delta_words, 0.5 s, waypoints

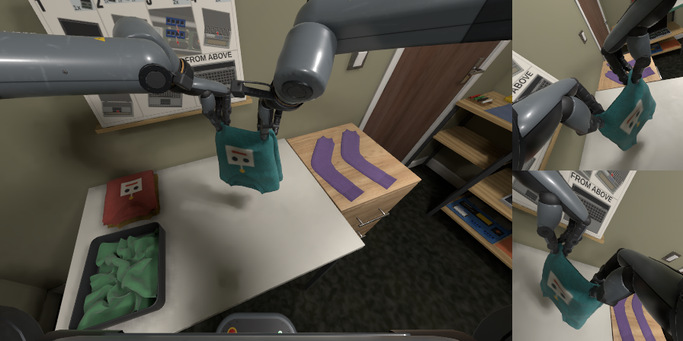R 18 290 386, -13 99 2, -4 -3 100, 1, tips 18 35 124, 24 54 126, 6 53 125, -13 48 121. L -86 290 415, 12 99 -7, -64 3 -77, 2, tips 13 -35 124, 24 -52 125, 6 -54 127, -13 -47 121. Base. Head 0 49. Camera 639, 0 75 66, 100 0 0

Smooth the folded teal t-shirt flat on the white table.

R left 3 away 1 tipaway 0 close 1t504536482i498475488m500488494r501500500 L left 4 away 1 tipaway 0 close 2t509463482i498524488m500517491r500500500 B498500484 E503500
